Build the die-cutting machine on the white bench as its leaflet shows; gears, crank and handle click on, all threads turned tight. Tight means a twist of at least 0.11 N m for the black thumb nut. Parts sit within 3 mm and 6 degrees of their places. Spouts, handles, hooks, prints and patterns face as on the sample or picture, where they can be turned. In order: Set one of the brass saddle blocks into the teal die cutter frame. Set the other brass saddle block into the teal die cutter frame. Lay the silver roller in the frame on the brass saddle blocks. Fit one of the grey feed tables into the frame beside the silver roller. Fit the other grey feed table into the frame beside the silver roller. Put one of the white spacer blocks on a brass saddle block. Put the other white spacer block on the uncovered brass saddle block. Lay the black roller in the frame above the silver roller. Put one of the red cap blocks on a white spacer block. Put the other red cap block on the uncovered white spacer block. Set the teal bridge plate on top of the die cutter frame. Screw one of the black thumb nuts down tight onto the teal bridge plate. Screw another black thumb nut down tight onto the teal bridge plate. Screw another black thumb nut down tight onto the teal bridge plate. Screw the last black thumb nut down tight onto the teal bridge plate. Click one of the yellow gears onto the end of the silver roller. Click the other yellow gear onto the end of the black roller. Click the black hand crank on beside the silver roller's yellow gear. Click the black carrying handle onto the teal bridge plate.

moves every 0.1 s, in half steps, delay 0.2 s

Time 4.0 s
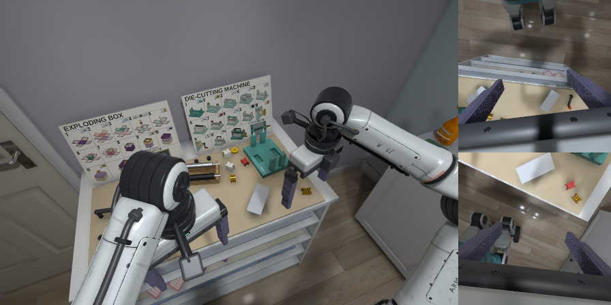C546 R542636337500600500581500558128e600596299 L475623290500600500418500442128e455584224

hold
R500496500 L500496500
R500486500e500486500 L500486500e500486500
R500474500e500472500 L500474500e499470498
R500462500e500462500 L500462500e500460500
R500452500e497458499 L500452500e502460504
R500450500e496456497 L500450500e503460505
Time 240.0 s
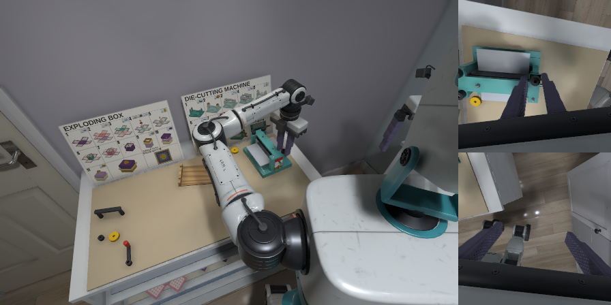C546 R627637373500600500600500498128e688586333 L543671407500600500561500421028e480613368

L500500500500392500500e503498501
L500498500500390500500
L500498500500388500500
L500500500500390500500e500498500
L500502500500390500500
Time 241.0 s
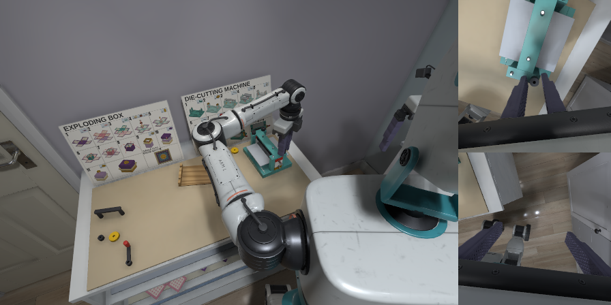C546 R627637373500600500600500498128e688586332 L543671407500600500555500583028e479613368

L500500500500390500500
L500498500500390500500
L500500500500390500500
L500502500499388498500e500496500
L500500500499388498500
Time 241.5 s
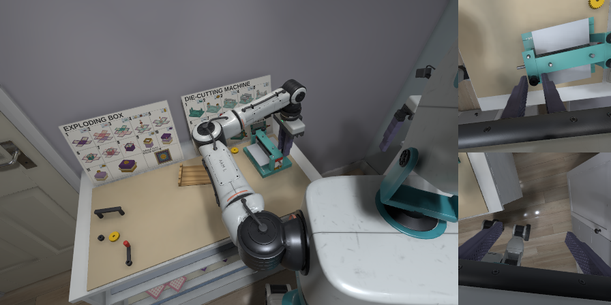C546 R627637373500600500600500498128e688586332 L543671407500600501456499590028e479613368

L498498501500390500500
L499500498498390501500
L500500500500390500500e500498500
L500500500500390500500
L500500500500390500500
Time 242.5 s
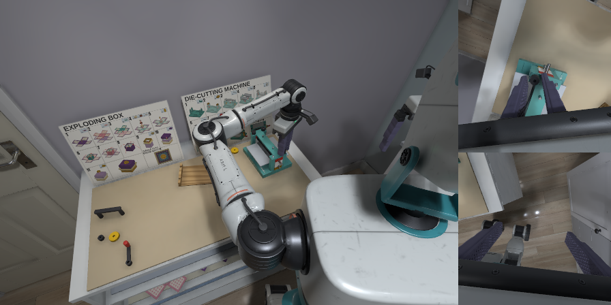C546 R627637373500600500600500498128e688586332 L543671407499600500444499417028e480613368

L500500500500398500500
L502500499500436500500
L500500500500476500500
L500500500
L500500500500500500472
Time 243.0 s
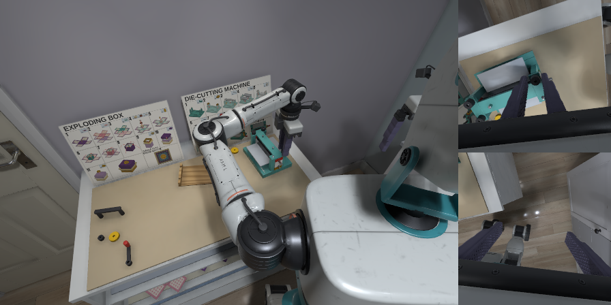C546 R627637373500600500600500498128e688586332 L543671407500600499521499402028e480613368

hold
hold
hold
hold
hold
L499500503502508499500
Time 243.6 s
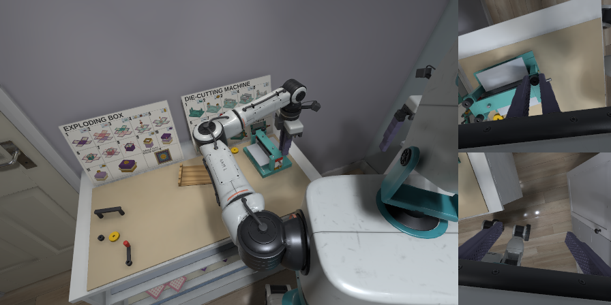C546 R627637373500600500600500498128e688586332 L543671406500600499521499402018e480613368

L499500503502548499500
L499500503502588499500e500498500
L499500503502606499500
L499500503500610500500
L499500503502610499500e500496500
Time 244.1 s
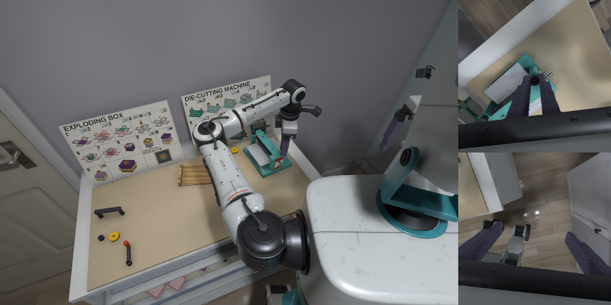C546 R627637373500600500600500498128e688586332 L543671407500600499477499403018e480613368

L499500503502610499500
L498500501500610500500
L498500501500610500500
L498500501500610500500e500496500
L498500501500610500500
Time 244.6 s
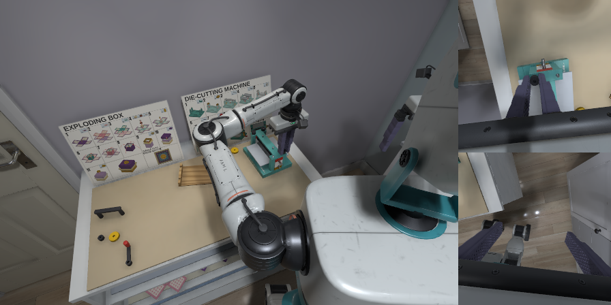C546 R627637373500600500600500498128e688586332 L543671407499600500404499471018e480613368

L498500501500610500500
L498500501500610500500
L498500501500610500500e494496497
L498500501499610498500
L498500501500610500500
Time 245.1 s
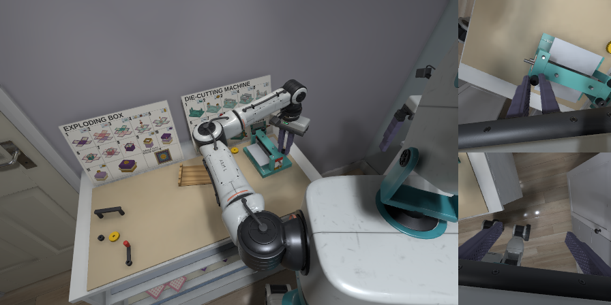C546 R627637373500600500600500498128e688586332 L544671407500600500427500568018e480613368

L496500502500610500500
L496500502500610500500e500498500
L496500502500610500500
L496500502500610500500
L496500502500610500500
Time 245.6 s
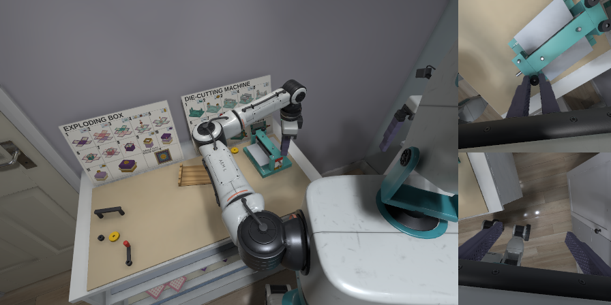C546 R627637373500600500600500498128e688586332 L544671407500600500522500598018e479613368

L497500504500610500500e503496501
L497500504500610500500
L497500504500610500500
L497500504500610500500e500498500
L497500504500610500500
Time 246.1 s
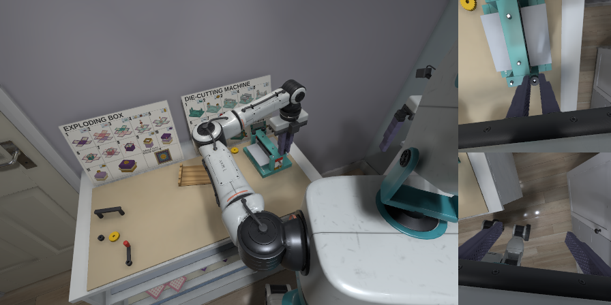C546 R627637373500600500600500498128e688586332 L544671406501600500595500530018e479613368

L497500504500610500500
L499500503500610500500
Re499500498 L499500503500602500511e500494500
L499500503500564500500
hold
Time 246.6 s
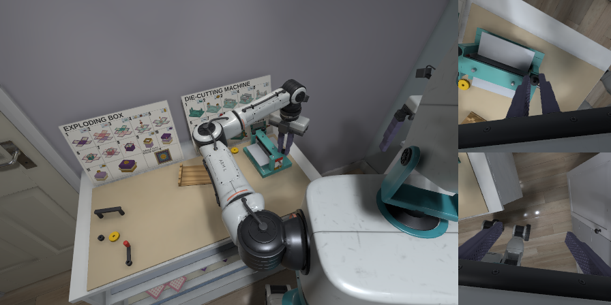C546 R627637373500600500600500498128e688586332 L543671406500600499575499433018e480613368

hold
L500500500500500500500
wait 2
L500502500500454500500
L500500500500408500500
L500500500500390500500
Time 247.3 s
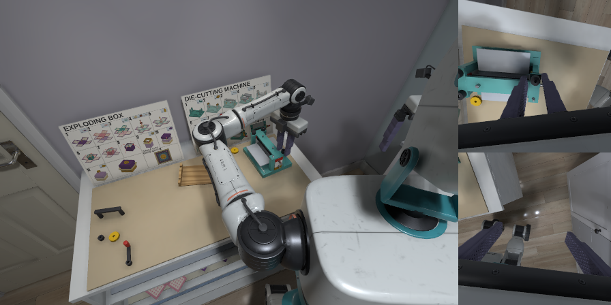C546 R627637373500600500600500498128e688586332 L543671407500600499561500421029e480612368

L500500500500390500500e500496500
L500500500500390500500
L500500500500390500500
L500502500500390500500
L500500500500388500500e499498498
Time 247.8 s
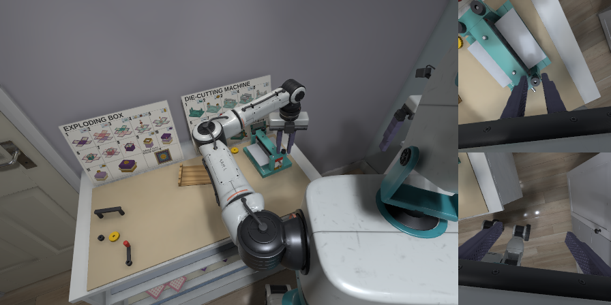C546 R627637373500600500600500498128e688585332 L543671407500600499600500505029e479613368

L500498500500388500500
L500498500500390500500
L500500500500390500500e500496500
L500502500500390500500
L500500500500390500500
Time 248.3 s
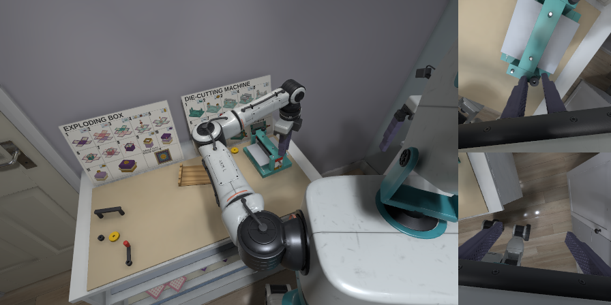C546 R627637373500600500600500498128e688586332 L543671407501600500546500589029e479613368

L500500500498390501500
L500500500498390501500e505496502
L500500500500390500500
L500500500500390500500
L500500500500390500500
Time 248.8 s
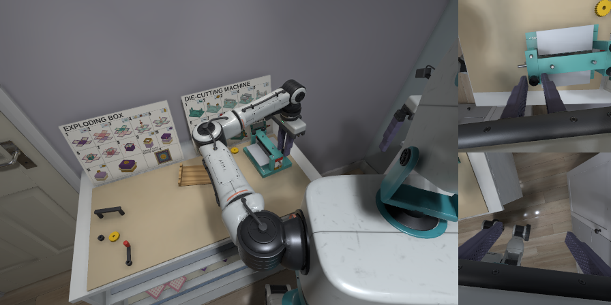C546 R627637373500600500600500498128e688586332 L543671407500600500447500585029e480613368

L500500500500390500500e500498500
L500500500500390500500
L500500500500390500500
L500502500500390500500e503498501
Re499506503 L500500500500388500500
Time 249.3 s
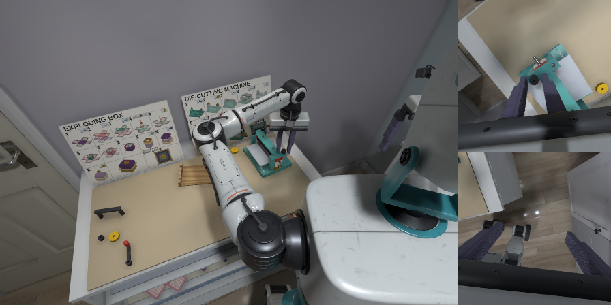C546 R627637373500600500600500498128e688585332 L543671407500600500400500497029e480613368

L500498500500388500500
L500500500500390500500
L500500500500390500500e496494497
L499500498500390500500
L500500500500398500500
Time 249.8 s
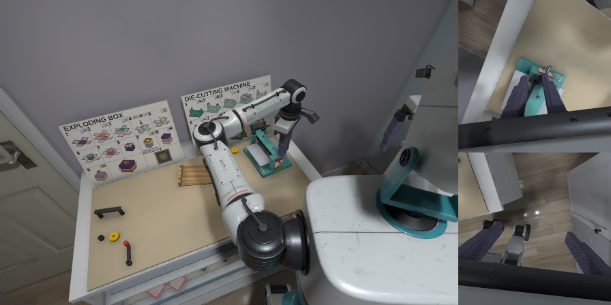C546 R627637373500600500600500498128e688586333 L543671407499600500453499412029e480613368

L502500499502436499500
hold
L500500500500496500500
L498500501500500500471
L500500500
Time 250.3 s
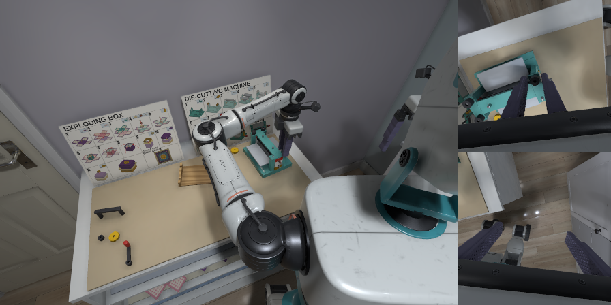C546 R627637373500600500600500498128e688586333 L543671407500600500521500402029e480613368

hold
hold
hold
L499500503500500500500
L499500503500508500500
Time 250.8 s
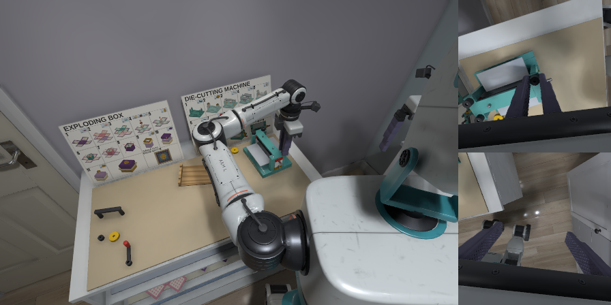C546 R627637373500600500600500498128e688586333 L543671406500600500521500402018e480613368

L499500503500546500500
L499500503500588500500
L499500503500606500500e500498500
L499500503500610500500
L499500503500612500500
